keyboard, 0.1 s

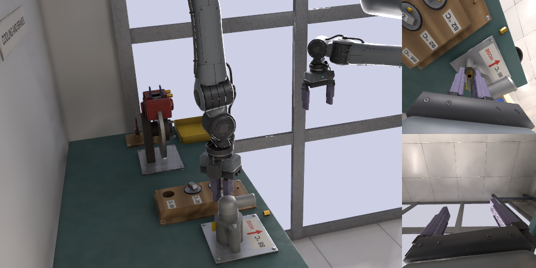R 391 574 1549, 0 100 0, -93 0 -38, 94. L 13 614 1002, 0 100 0, 86 0 -51, 22. Base. Camera 715, -3 40 92, 100 7 0

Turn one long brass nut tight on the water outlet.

L> z5
